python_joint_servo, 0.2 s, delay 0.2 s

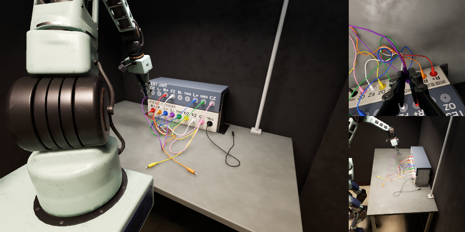R joints -31 30 -15 95 -5 40 35, 602 155 205, 32 -8 -94, 21 98 -1, 11. Torso joints 346. Base. Camera -157 -224 444, 88 28 -39, 31 -95 3
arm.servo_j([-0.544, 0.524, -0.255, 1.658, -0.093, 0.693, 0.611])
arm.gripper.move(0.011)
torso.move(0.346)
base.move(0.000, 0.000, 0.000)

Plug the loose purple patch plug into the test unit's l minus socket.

arm.servo_j([-0.454, 0.767, -0.208, 1.272, -0.045, 0.816, 0.543])
arm.gripper.move(0.000)
